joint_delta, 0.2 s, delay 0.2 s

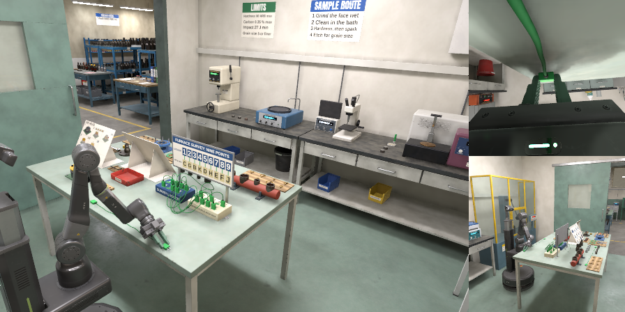R joints 19 23 127 -87 50 -38, 363 -291 17, 3 -82 -57, 100 3 0, 24. Torso joints 250. Base. Camera -378 -1280 948, 73 58 -36, 63 -77 4

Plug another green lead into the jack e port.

R464460469590526415476
